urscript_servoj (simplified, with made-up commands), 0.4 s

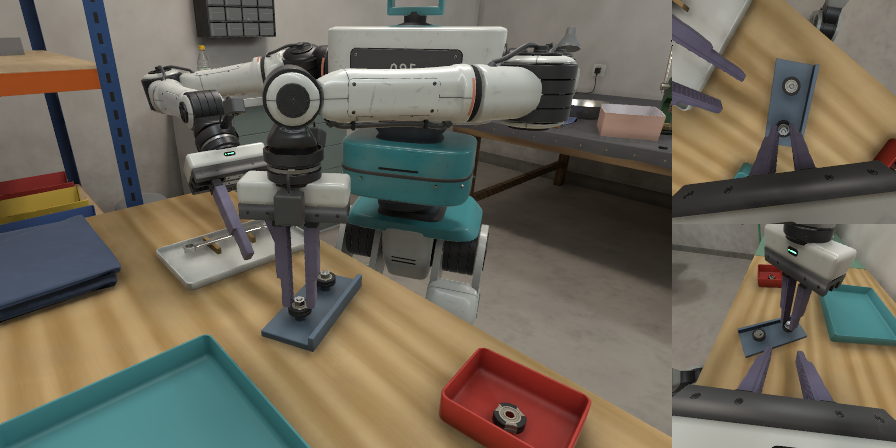R joints 68 69 -73 126 -98 43 -1, 460 -126 874, 41 62 -67, 83 -55 -1, 45. L joints 93 -1 -91 59 -87 91 -105, 527 -35 847, 0 0 -100, -26 97 0, 20. Torso joints 264. Base. Camera 964 186 1175, -85 -33 -42, -36 93 0
right: servoj([1.1849, 1.2052, -1.2818, 2.2024, -1.7042, 0.7549, -0.0175])
right: rq_move(166)
left: servoj([1.6174, -0.0227, -1.5876, 1.0254, -1.5265, 1.5803, -1.8323])
left: rq_move(215)
set_torso([0.264])
set_base([0.000, 0.000, 0.0000])

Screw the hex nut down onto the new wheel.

left: servoj([1.6225, -0.0249, -1.5973, 1.0244, -1.5180, 1.5753, -0.8915])
set_base([0.000, 0.000, -0.0001])
